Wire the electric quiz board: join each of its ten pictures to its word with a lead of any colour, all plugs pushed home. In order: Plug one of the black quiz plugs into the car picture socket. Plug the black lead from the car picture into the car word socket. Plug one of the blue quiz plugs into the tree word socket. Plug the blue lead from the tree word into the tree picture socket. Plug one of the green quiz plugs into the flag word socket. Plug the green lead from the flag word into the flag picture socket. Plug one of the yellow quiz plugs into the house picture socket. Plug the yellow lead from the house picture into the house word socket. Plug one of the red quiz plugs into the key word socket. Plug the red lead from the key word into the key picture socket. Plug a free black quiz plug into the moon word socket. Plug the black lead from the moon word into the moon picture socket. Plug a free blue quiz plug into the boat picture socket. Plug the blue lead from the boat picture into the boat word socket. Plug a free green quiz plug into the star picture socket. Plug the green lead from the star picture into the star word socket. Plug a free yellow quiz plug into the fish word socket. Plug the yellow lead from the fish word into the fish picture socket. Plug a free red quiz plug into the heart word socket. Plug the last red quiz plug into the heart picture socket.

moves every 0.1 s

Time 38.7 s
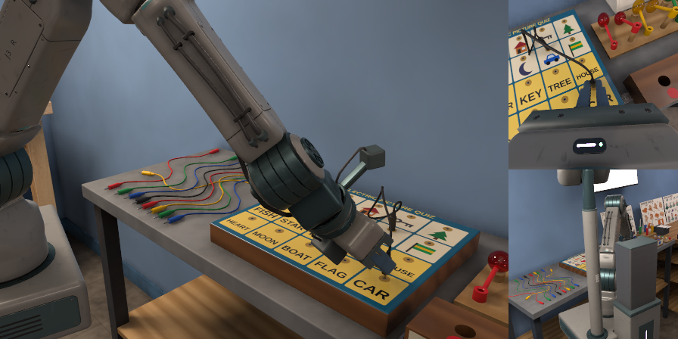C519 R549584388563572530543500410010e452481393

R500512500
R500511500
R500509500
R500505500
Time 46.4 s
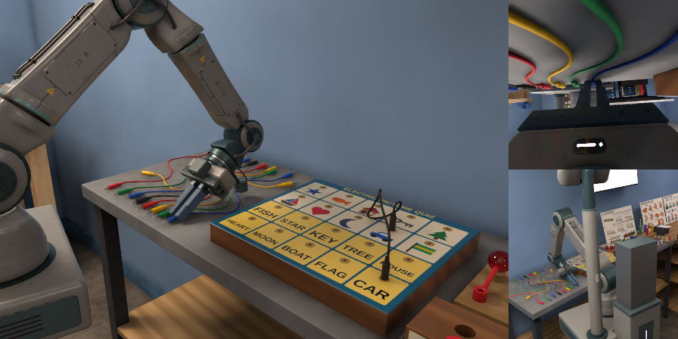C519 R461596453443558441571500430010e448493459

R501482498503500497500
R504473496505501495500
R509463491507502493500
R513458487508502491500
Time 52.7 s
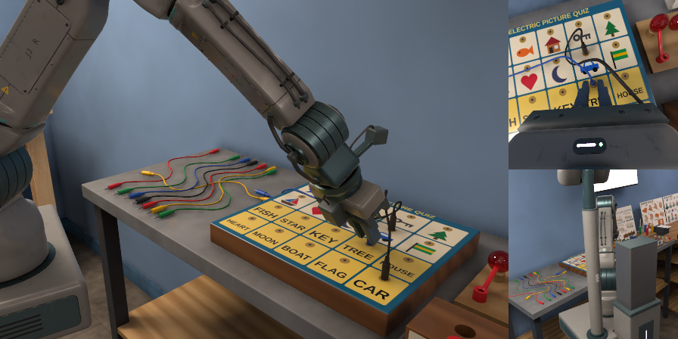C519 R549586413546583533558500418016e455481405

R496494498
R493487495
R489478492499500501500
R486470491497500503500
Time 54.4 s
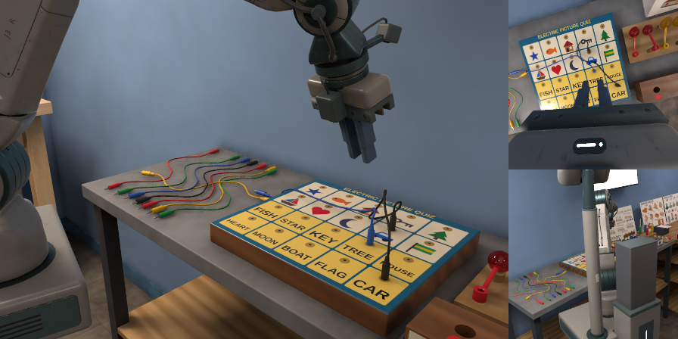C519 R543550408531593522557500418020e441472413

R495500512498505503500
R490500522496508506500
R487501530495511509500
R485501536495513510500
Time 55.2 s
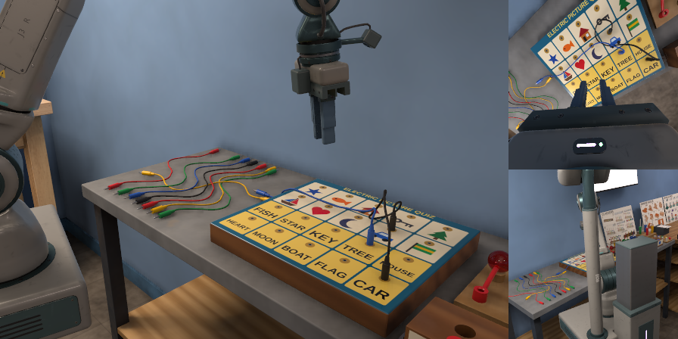C519 R531550435510599502526500403024e438473428

R484501539498514512500
R484501538498515512500
R485500538499515513500
R485501539500514513500
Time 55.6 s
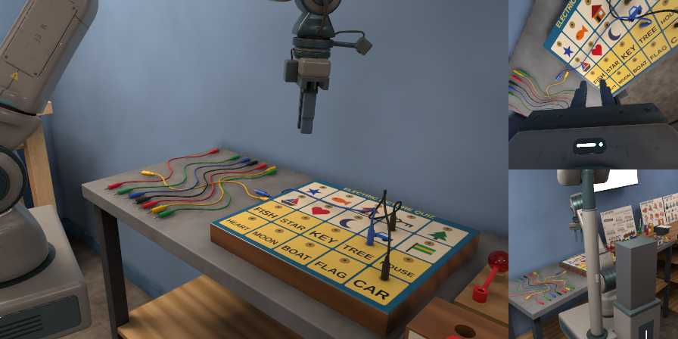C519 R524550451492600499504500400024e442477436

R485501538501514513500
R485502537501514512500
R486505535501514512500
R488513530502514512500
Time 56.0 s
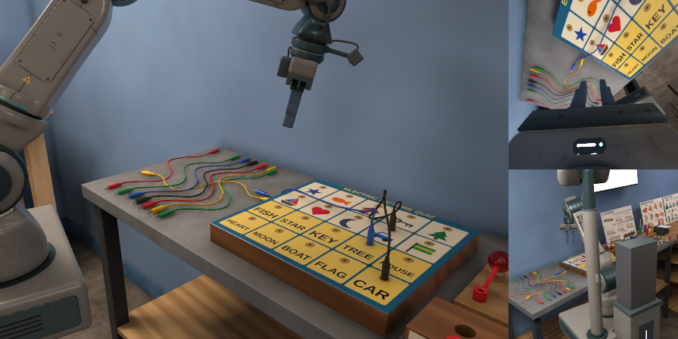C519 R517552466475597503484499401024e446482442

R490522525503515512500
R493529521504515512500
R494533518505514512500
R495535516505514511500
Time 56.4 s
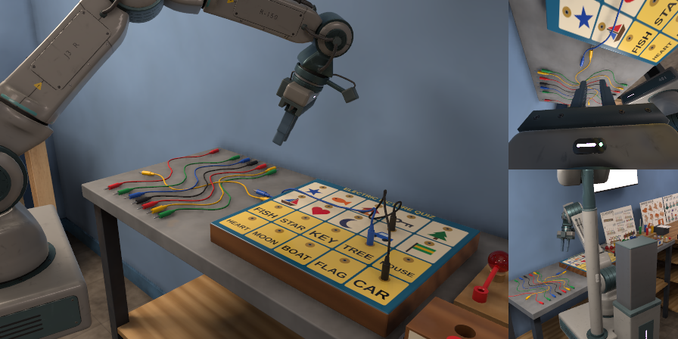C519 R514565475461591515463500407024e453488446

R495535516506515511500
R495534515507515511500
R496534514507514510500
R496532512506513509500e513515503
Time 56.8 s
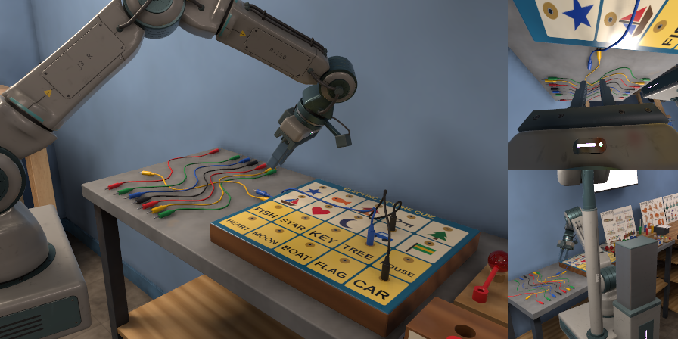C519 R512580481452582532444500417024e460495446

R496528510505511507500
R498521507504507504500
R499513504502503502500
hold
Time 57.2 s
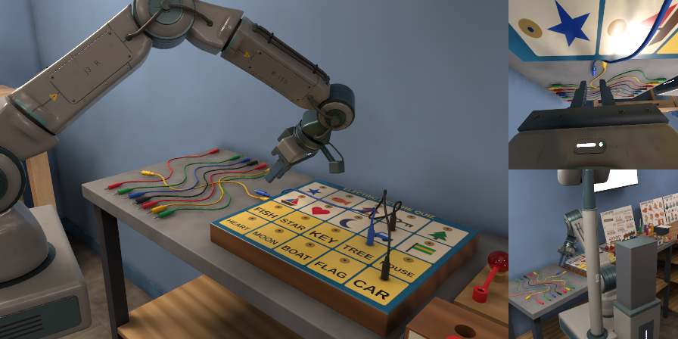C519 R511587483450577540437500422024e463499447

R500502501500501500500
hold
hold
R496503502
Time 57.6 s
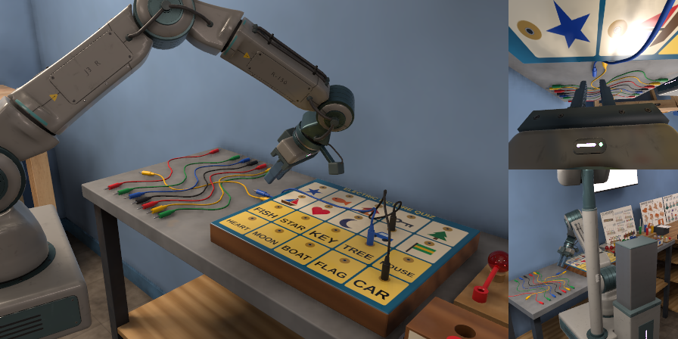C519 R511588484451577540437500423024e463500447

R492508504500502500500
R489514508500504500500
R487517509500504500500
R490517507500504500500
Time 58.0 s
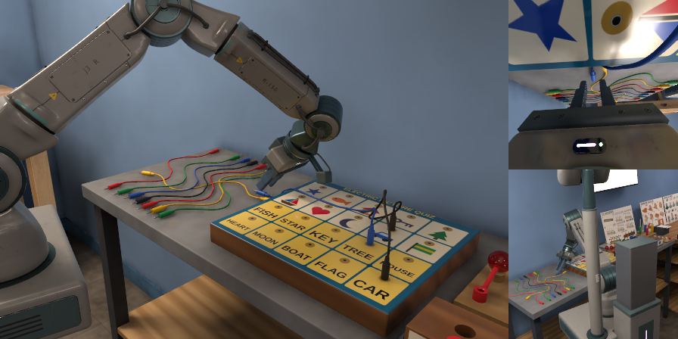C519 R506594486453577542433500426024e462499449

R495515504500503500500
R498511501500502500500
R499508500
hold
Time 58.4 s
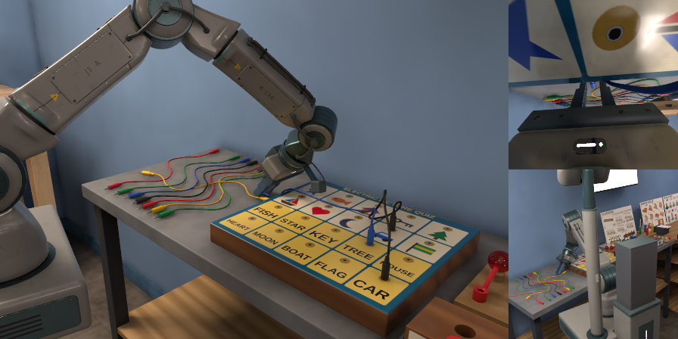C519 R505598487454577544431500428024e462500450

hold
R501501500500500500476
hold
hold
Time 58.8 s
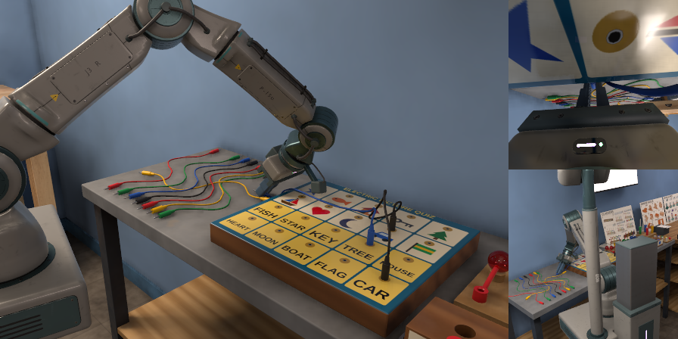C519 R505598487454577544431500428009e462500449

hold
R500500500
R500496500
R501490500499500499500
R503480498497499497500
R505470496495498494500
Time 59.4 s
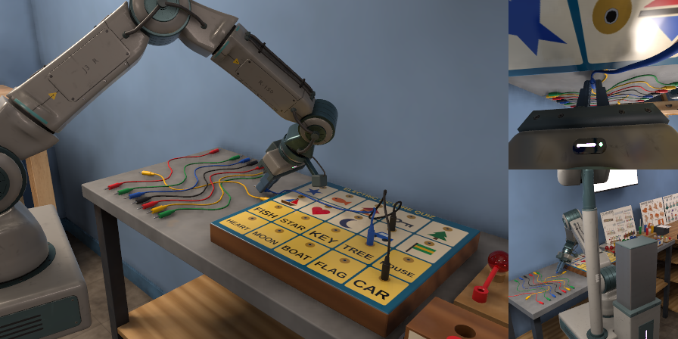C519 R506594487455579542431500427010e460497449

R511461491492497492500
R517456487490497490500
R522454483489497489500
R523453482489497489500
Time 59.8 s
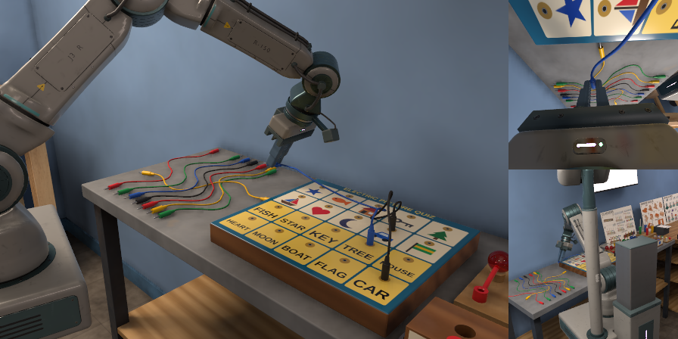C519 R512576482466589530434500425009e453489448

R525455481490497489500e489491500
R527458480490497488500e492495501
R530468477490497488500
R533478473490497488500
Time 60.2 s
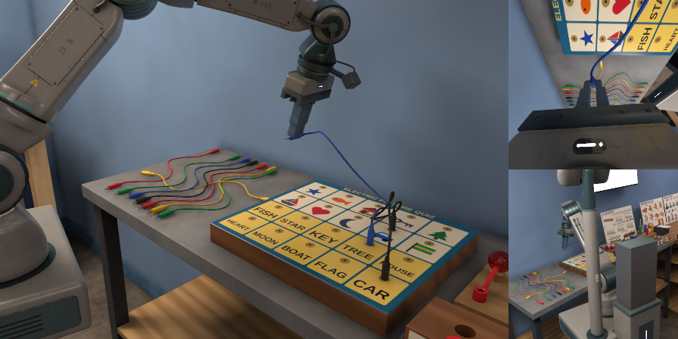C519 R524558474481597515438500422010e450487448

R538489470490497488500
R541495469490497488500
R542497469490496487500
R541498467491497487500
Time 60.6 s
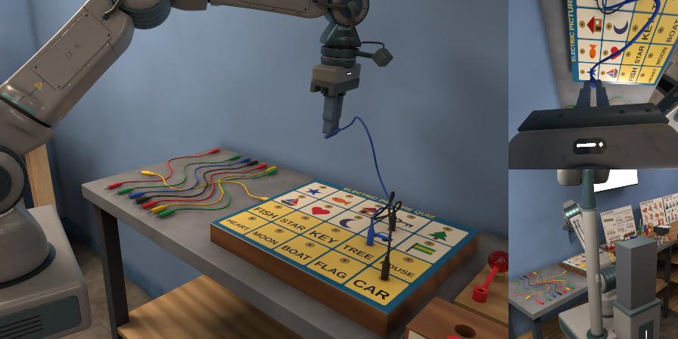C519 R541555461498600501442500419010e455491447

R541498467491497487500
R541498468491497487500
R541498469491497487500
R541498468491497486500
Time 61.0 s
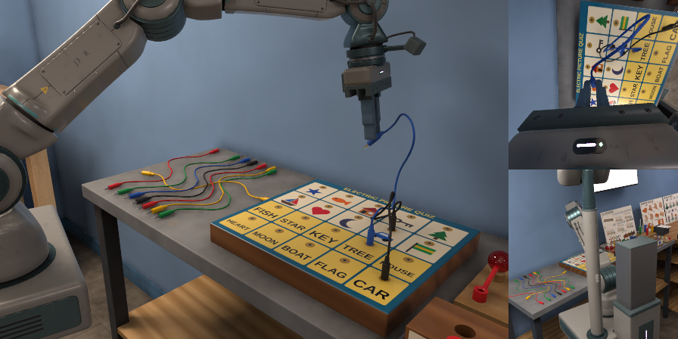C519 R558554448517598489446500416010e461496445

R541498468491497486500
R540498468491497486500
R539501469492497486500
R536505471492496486500
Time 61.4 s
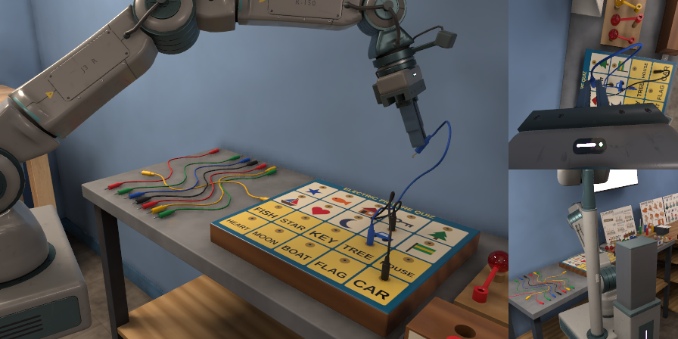C519 R576553435536591479449500414010e467501443

R529515477492496486500
R522524483492497486500e499506514
R515533489493497486500e495507521
R509538494493497486500e494507523
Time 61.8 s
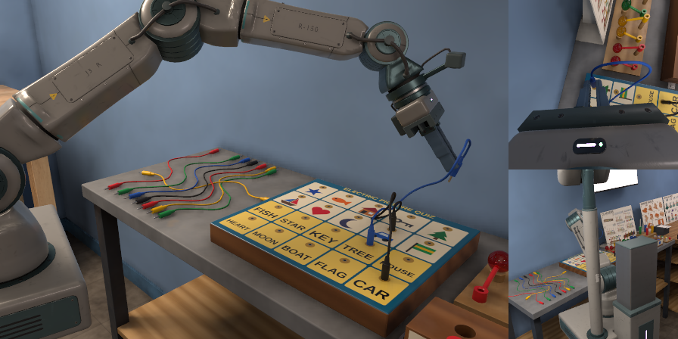C519 R586562428554579472454500411010e467504447

R504536496493497487500
R501532499494497488500
R499527500495498491500
R498521501497499494500
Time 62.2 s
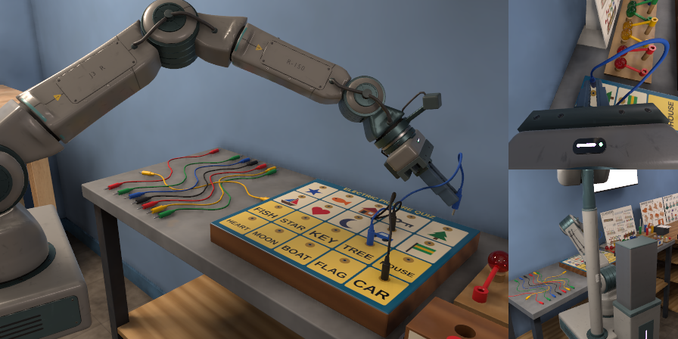C519 R587576427568566468458500409010e465508455

R499515500
R499510500
R500506500
hold
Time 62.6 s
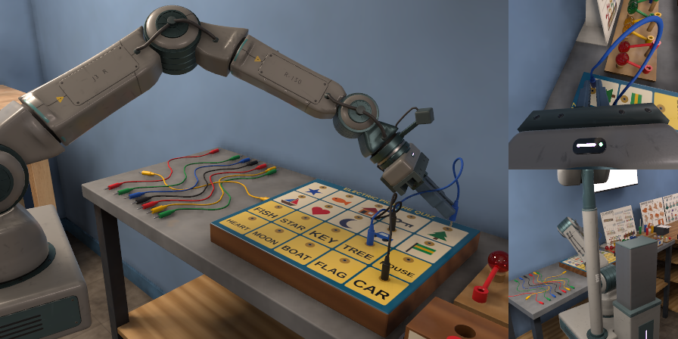C519 R587580427570564468458500409010e465510457

R500500500
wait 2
R500501502
R500503503
R500505503
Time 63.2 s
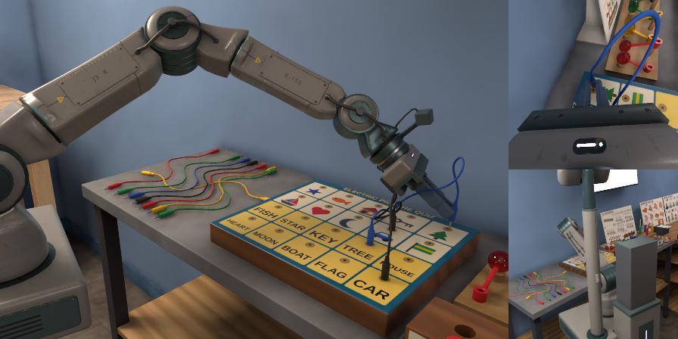C519 R587581427570564468458500409010e465511458

R500505501
R500505500
R499505500
hold
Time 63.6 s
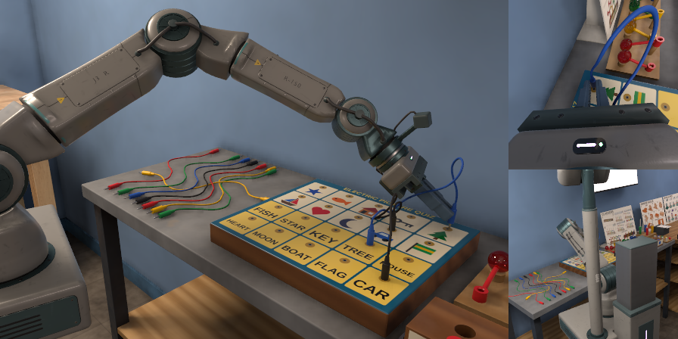C519 R587582428570563468458500409010e465512458

hold
R500502500
R500499500
R499496500
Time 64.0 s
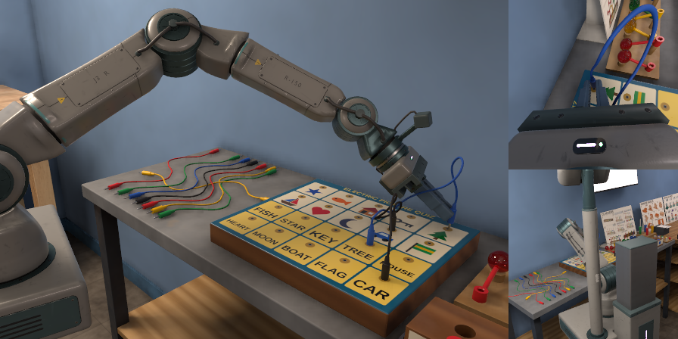C519 R587582428570564468458500409010e465512458

R499494500
R498495501
hold
R499499501
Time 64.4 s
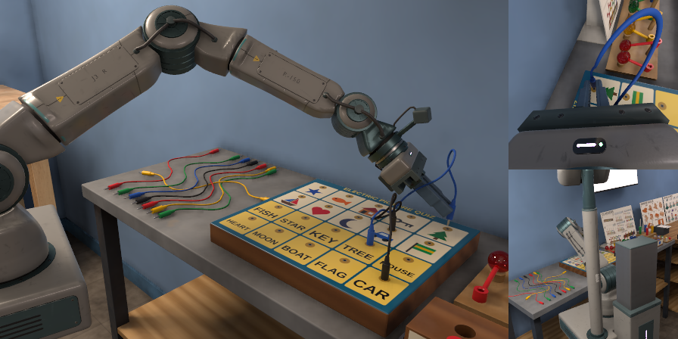C519 R586580428570564468458500409010e465510458

hold
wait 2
R500503500
R500506500
R500507499
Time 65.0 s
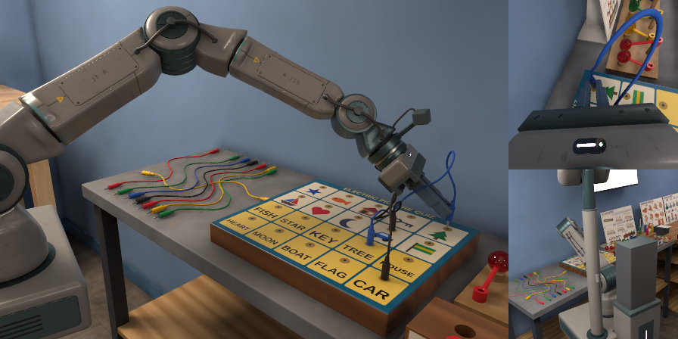C519 R586581428570564468458500409010e465511458

R500506499
R500504500
hold
R499502500
